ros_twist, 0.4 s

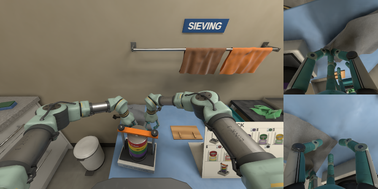R 580 -59 842, 0 1 -100, -97 -22 0, 50, tips 0 -33 146, 29 16 147, -29 16 147. L 559 66 856, 5 -26 -96, 96 28 -2, 0, tips 0 10 146, 5 -4 145, -5 -3 144. Base. Head 0 36. Camera 116 1 1467, 81 0 -59, 0 -100 0

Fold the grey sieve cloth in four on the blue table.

right_twist: {linear: {x: -0.006, y: 0.004, z: -0.009}, angular: {x: 0.00, y: 0.00, z: -0.01}}
right_gripper: {position: 0.054}
right_thumb: {thumb_x: 0.000, thumb_y: -0.003, thumb_z: 0.000}
right_index: {index_x: 0.003, index_y: 0.002, index_z: 0.000}
right_middle: {middle_x: -0.003, middle_y: 0.003, middle_z: 0.000}
left_twist: {linear: {x: 0.000, y: 0.000, z: 0.000}, angular: {x: 0.00, y: 0.00, z: 0.00}}
left_gripper: {position: 0.000}
left_thumb: {thumb_x: 0.000, thumb_y: 0.000, thumb_z: 0.000}
left_index: {index_x: 0.000, index_y: 0.000, index_z: 0.000}
left_middle: {middle_x: 0.000, middle_y: 0.000, middle_z: 0.000}
cmd_vel: {linear: {x: 0.000, y: 0.000}, angular: {z: 0.000}}
head: {pan: 0.00, tilt: 0.00}
